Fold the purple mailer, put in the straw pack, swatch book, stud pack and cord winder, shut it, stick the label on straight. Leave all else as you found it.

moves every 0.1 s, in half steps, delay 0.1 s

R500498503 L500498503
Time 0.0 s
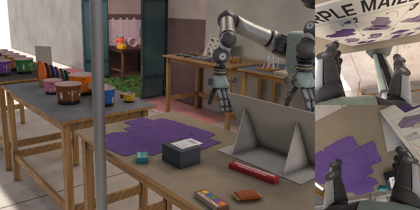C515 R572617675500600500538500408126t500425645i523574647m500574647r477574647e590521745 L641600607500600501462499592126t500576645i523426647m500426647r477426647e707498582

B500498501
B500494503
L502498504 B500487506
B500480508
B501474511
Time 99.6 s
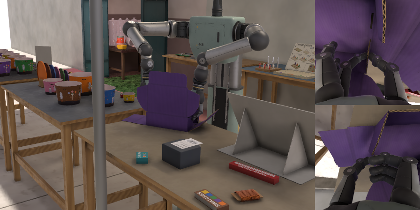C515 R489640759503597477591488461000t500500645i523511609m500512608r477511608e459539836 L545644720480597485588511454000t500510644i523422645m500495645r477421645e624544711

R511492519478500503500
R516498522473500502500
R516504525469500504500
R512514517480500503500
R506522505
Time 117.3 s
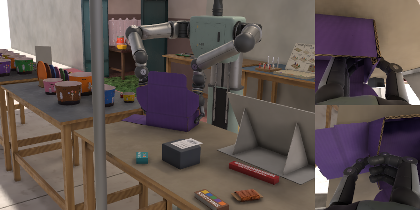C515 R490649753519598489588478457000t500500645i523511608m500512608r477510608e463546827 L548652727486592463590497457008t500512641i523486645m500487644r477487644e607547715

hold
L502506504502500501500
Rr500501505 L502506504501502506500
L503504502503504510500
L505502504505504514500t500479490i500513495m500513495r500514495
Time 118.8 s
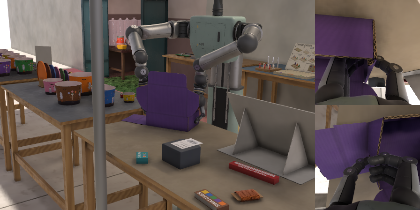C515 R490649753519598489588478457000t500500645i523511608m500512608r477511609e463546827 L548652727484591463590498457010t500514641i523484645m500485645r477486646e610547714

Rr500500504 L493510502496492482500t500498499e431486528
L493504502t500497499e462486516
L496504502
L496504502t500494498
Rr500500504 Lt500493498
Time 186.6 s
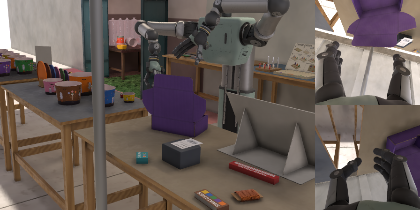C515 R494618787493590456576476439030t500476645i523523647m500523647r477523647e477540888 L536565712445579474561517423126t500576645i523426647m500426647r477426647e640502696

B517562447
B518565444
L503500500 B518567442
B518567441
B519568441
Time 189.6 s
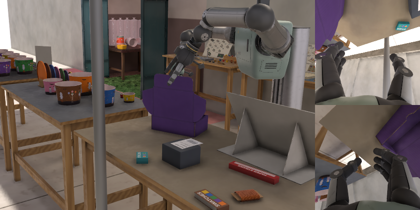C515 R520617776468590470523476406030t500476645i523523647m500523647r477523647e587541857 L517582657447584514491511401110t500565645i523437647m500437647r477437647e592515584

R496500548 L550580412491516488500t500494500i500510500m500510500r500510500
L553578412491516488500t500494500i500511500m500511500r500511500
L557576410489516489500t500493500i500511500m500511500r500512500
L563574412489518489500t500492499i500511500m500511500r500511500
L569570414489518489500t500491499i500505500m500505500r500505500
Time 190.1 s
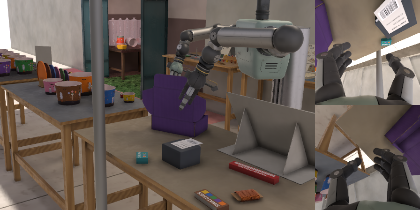C515 R518618787467590470523476406030t500476645i523523647m500523647r477523647e595542859 L530604633458590514476504403084t500556645i523453647m500453646r477453647e614532573

L575570416489518489500t500490500i500505500m500504500r500504500
L579566420487520487500t500490500
L583560422487520487500t500500501i500502500m500502500
L589558424488520486500t500496500i500505500m500505500r500505500
L595556429487522485500t500498500i500501500m500501500r500501500
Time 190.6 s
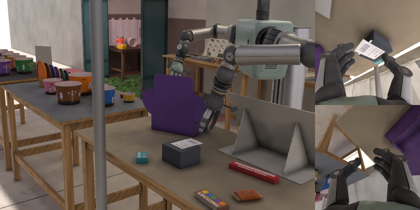C515 R519618787467590470523476405030t500476645i523523647m500523647r477523647e595542859 L550623611471595511459498409067t500545645i523461647m500460646r477460647e637544571

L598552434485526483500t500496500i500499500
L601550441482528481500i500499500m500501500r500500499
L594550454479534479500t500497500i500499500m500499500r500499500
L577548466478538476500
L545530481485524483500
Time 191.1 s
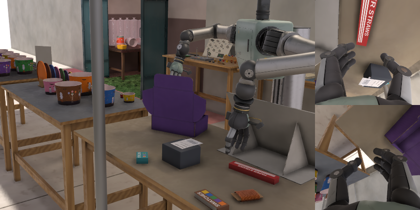C515 R519618787467590470523476405030t500476645i523523647m500523647r477523647e595542859 L577638594489599502437495423062t500542645i523462647m500462646r477462646e653548574

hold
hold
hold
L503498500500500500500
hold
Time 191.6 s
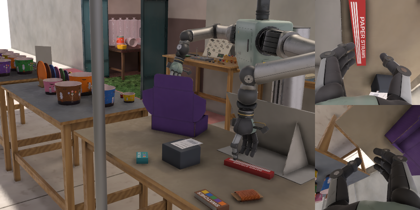C515 R518618787468590470522476405030t500476645i523523647m500523647r477523647e595542859 L582642591496600497429495430061t500541645i523462647m500461646r477461647e651547573

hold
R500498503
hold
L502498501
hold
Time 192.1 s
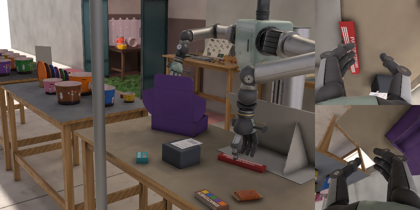C515 R518618787467590470523476405030t500476645i523523647m500523647r477523647e595542859 L582642591496600497428495430061t500541645i523462647m500461646r477461647e651547573

hold
L490498543500494500500t500497500i500502500m500503500r500503500
L480498585500488500500t500496499m500502500r500502500
L472500602500488500500t500499500i500501500m500501500r500501500
L472500592500490500500t500498500i500501500m500501500r500501500
L484500556t500492499i500504500m500504500r500504500
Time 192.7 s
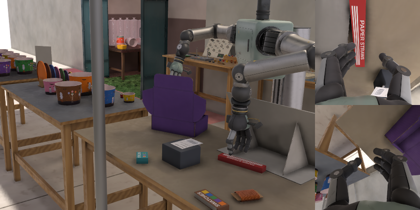C515 R518618787467590470522476405030t500476645i523523647m500523647r477523647e595542859 L578642605496600496433495426057t500538645i523463647m500463646r477463647e638545571

L498500519t500498500i500501500m500501500r500501500
Lt500501500
hold
hold
hold
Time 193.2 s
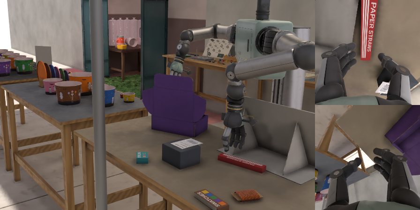C515 R519617787467590470523476405030t500476645i523523647m500523647r477523647e595542859 L576642612497600496435495424054t500536645i523464647m500464646r477464647e630544571

L499498502
L496498502
hold
hold
L503528502t500499500i500501500m500501500r500501500
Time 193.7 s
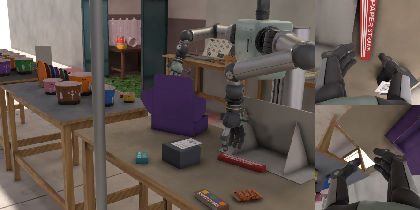C515 R518618787467590470522476405030t500476645i523523647m500523647r477523647e595542859 L575642613497600496435495424055t500537645i523464647m500464646r477464647e629544571

L504554505t500496500i500505500m500504500r500505500
L502554504t500495500m500505500
L502542501t500495500i500505500m500505500r500505500
L503524500t500495500i500505500m500505500r500505500
L503512500t500495500i500505500m500505500r500505500
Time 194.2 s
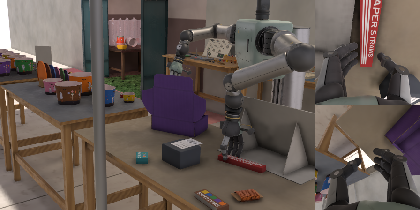C515 R518618787468590470522476405030t500476645i523523647m500523647r477523647e595542859 L575653613497600496435495424047t500533645i523469647m500468646r477468647e624546571

Lt500495500i500505500m500505500r500505500
Lt500495500i500505500m500505500r500505500
Lt500495500i500505500m500505500r500505500
Lt500495500i500505500m500505500r500505500
Lt500501500i500501500m500505500r500502500
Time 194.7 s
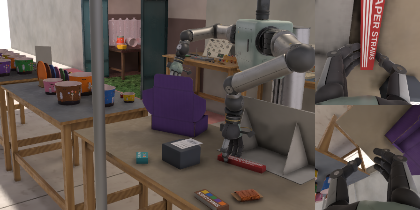C515 R518618787467590470522476405030t500476645i523523647m500523647r477523647e595542859 L575655613497600496435495424034t500527645i523475647m500475647r477475647e624546571

Lt500494498i500503499m500502499r500502499
Lt500488496i500505498m500504498r500505498
Lt500483495i500508498m500506498r500507498
hold
Li500508498m500507498r500508498
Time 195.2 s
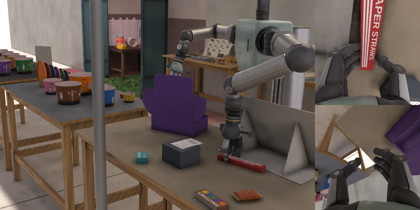C515 R518618787467590470522476405030t500476645i523523647m500523647r477523647e595542859 L575655613497600496435495424031t500525644i523477647m500477646r477477646e624546571

L504500501m500508498
hold
L504498501
L503498500
hold
hold
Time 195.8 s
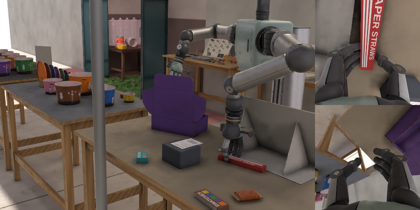C515 R518618787467590470522476405030t500476645i523523647m500523647r477523647e595542859 L576655613497600496435495424030t500525645i523477647m500477646r477477646e624546571

L503486500
L498466503
L471434518
L442406533
Re497500498 L429394544500498500500e416462511
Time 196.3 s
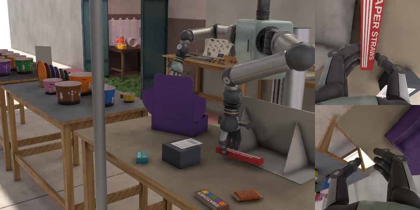C515 R519617787467590470522476405030t500476645i523523647m500523647r477523647e595542859 L572645616496600496435495424030t500525645i523477647m500477646r477477646e624545571

L430392552e411444517
L435390558501498498500e408420528
L444392563e411398540
L446392567498498499500e417380552
L447394573498496499500e428378564
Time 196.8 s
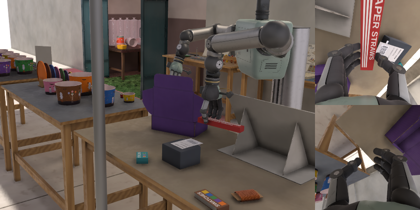C515 R518618787468590470522476405030t500476645i523523647m500523647r477523647e595542859 L554615630497600496436495423030t500525645i523477647m500477646r477477646e602528577

L452396579501496498500e441394570
L455400584e451400576
L462408589501498498500e456412580
L464410596e462416589
L469418602501496498500e467422596
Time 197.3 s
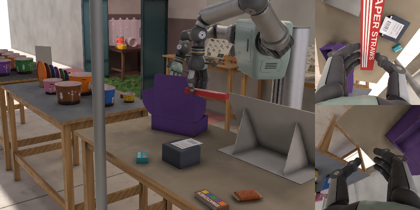C515 R518618787467590470522476405030t500476645i523523647m500523647r477523647e595542859 L542591650497600496439495421030t500525645i523477647m500477646r477477646e586498596

L474426609e466438597
L480440618502496501500e460458598
L483456623502496501500e456472600
L488476630500496500500e451484606
L493498631500496500500e450496611
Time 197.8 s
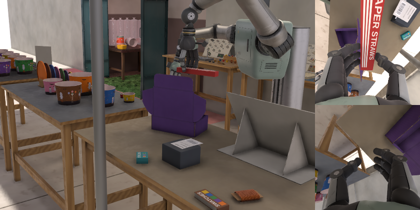C515 R518618787467590470522476405030t500476645i523523647m500523647r477523647e595542859 L534572685498600495442495419030t500525645i523477647m500477646r477477646e576483623

L496528626502494501500e449514605
L496554620e446530603
R502498497 L493580601502496501500e445546594
L491600584502494501500e447560585
L484614563e445580569
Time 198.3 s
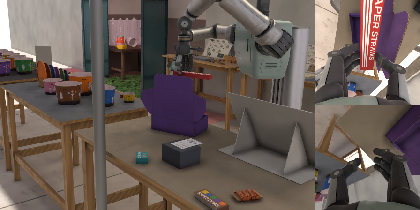C515 R518618787467590470522476405030t500476645i523523647m500523647r477523647e595542859 L532586717498600495446494416030t500525645i523477647m500477646r477477646e562488652

L476622545503496502500e449588557
L470626525
L463630512502496501500
L456630499
L456618489500498503500
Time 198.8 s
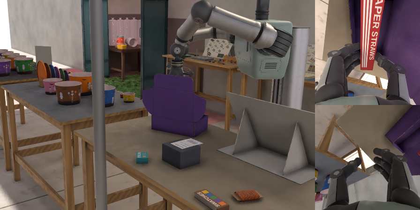C515 R518618787467590470522476405030t500476645i523523647m500523647r477523647e595542859 L523620727499600495449495414030t500525644i523477647m500477646r477477646e549510667

L471574488
L490526490
hold
hold
hold
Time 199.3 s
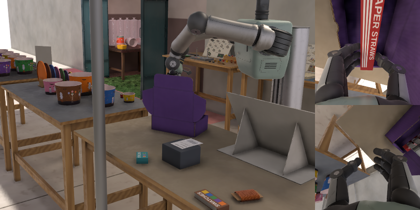C515 R518618787467590470522476405030t500476645i523523647m500523647r477523647e595542859 L518633726497600496449495414030t500525645i523477647m500477646r477477646e546522670

L500498497
L498498496
hold
L501498496
hold
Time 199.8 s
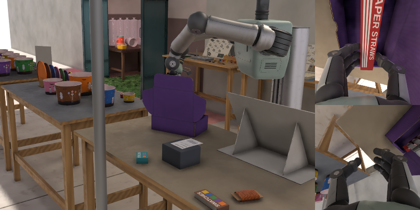C515 R518618787468590470522476405030t500476645i523523647m500523647r477523647e595542859 L517633726497600496449495414030t500525645i523477647m500477646r477477646e546522670

hold
hold
L505534496
L506570495e489562504
L506582495e489576504
L504572495e493576502
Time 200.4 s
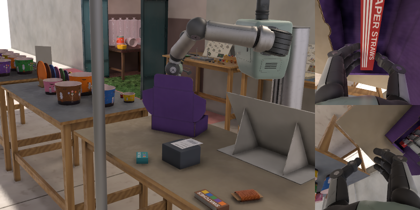C515 R518618787467590470522476405030t500476645i523523647m500523647r477523647e595542859 L518642725497600496449495414030t500525644i523477647m500477646r477477646e545528670

L504554498
L504534498
L504520498
L503512500
hold
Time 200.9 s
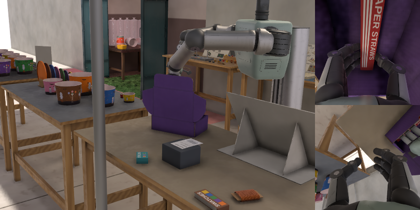C515 R518618787467590470523476405030t500476645i523523647m500523647r477523647e595543859 L518654725497600496449495414030t500525645i523477647m500477646r477477646e544540671

L501504498
hold
hold
L501498498
hold
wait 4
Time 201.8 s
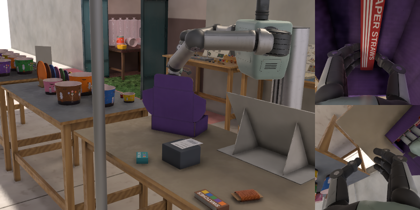C515 R518618787467590470522476405030t500476645i523523647m500523647r477523647e595543859 L518654725497600496449495414030t500525645i523477647m500477646r477477646e544541671

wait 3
Lt500493498i500504499m500504499r500504499
L503502500t500501500i500501500m500501500r500501500
L503504500i500499500m500499500r500499500
hold
Lt500500499i500498500m500498500r500498500
Lt500501500
Lt500504500i500495500m500495500r500495500
Lt500509500i500491500m500492500r500491500
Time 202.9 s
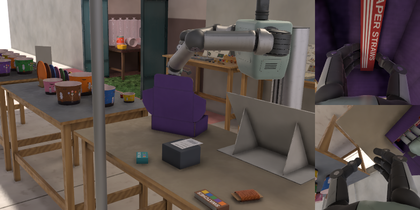C515 R518618787467590470522476405030t500476645i523523647m500523647r477523647e595543859 L518654725497600496449495414035t500528644i523475647m500475646r477475647e544541671

Lt500511500i500489500m500489500r500489500
Lt500512500i500488500m500488500r500488500
Lt500512500i500487500m500488500r500488500
Li500487499m500491500r500491500
Li500489499
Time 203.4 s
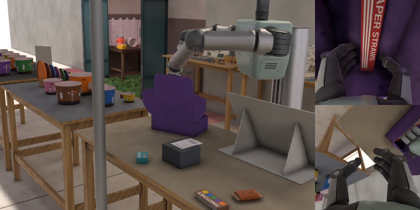C515 R518618787467590470522476405030t500476645i523523647m500523647r477523647e595543859 L518654725497600496449495414059t500539645i523463647m500462647r477462647e544541671

Li500494500
Li500501500
Lr500498500
Li500503500
hold
L504490498
L503478500
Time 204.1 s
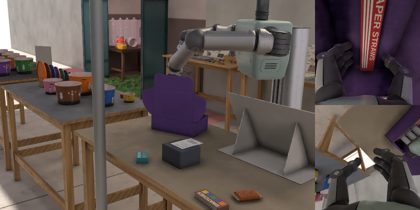C515 R518618787467590470522476405030t500476645i523523647m500523647r477523647e595543859 L518654725497600496449495414072t500546645i523454646m500456646r477455647e544541671

L503458500
L503436500r500501500
L516410502500494500500
L541388506499484502500e506432482
L558374504499474504500e511420479
